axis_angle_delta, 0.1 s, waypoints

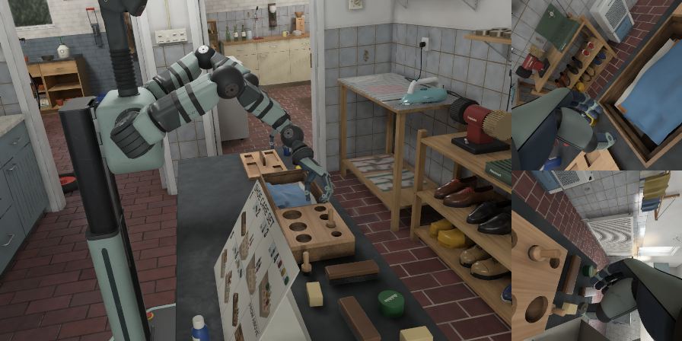R 554 -328 179, -30 -42 -86, 77 -64 4, 33, tips 12 17 104, 18 61 105, 4 62 105, -10 62 102. L 555 131 182, -21 1 -98, -98 4 21, 36, tips 13 -15 105, 18 -63 105, 4 -64 105, -11 -64 102. Base. Camera 227 -1350 728, 14 91 -39, 98 -19 -8

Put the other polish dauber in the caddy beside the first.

right position: -1.0 -1.6 0.3; rotation: 0.44 -0.28 -0.85 11.8; gripper: 3.3; thumb: 0.0 0.0 0.0; index: 0.0 0.0 0.0; middle: 0.0 0.0 0.0; ring: 0.0 0.0 0.0
left position: 0.1 0.0 0.0; rotation: -0.24 0.95 0.19 0.2; gripper: 3.6; thumb: 0.0 0.0 0.0; index: 0.0 0.0 0.0; middle: 0.0 0.0 0.0; ring: 0.0 0.0 0.0
base: 0.1 0.0 0.0
